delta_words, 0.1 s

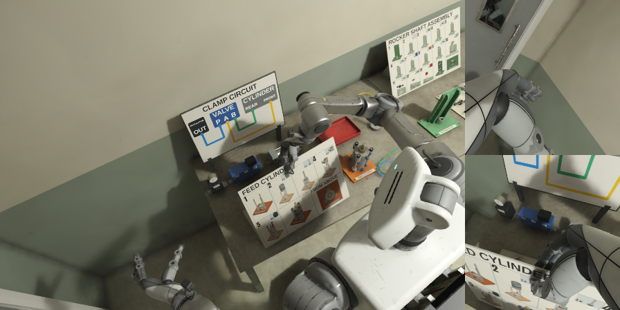R 46 922 546, -19 77 -61, -42 50 76, 15, tips 16 34 134, 25 65 135, 7 65 135, -11 63 131. L -340 759 211, -22 32 92, 97 -1 23, 104, tips 9 10 133, 25 -112 135, 6 -113 135, -11 -113 131. Base. Camera 1990, -14 82 56, 99 17 0

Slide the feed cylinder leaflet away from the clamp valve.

R right 0 close 7t501503500i500496500m500496500r500495500 L right 0 tipaway 0 B500500500
